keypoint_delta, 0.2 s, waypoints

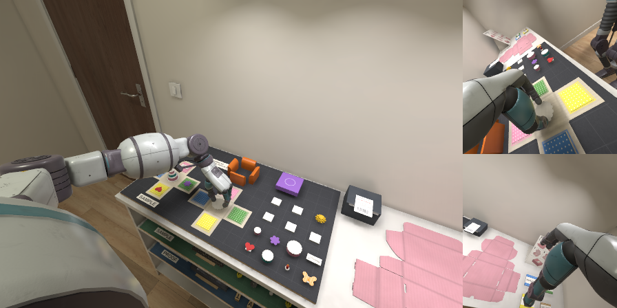R 695 188 64, 0 100 0, 63 0 77, 119, tips 21 -14 152, 30 130 154, 6 130 155. L -48 677 577, 0 100 0, -86 0 50, 20, tips 21 -29 153, 23 -84 155, 9 -55 81. Base. Head 39 37. Camera 723, 0 60 80, 100 0 0

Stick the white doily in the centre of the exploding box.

R500500500t500500500 L499506500513500490487500505t500495499i500505499m500500500 B500500500
